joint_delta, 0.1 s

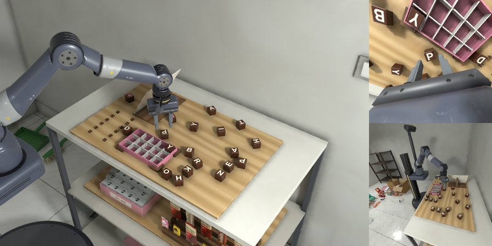R joints 35 58 54 0 67 96, 548 -341 76, 1 0 -100, -76 65 -1, 43. Torso joints 520. Base. Camera -382 -1138 1085, 62 46 -63, 60 -80 0

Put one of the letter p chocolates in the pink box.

R501507501500492499500 B500500500
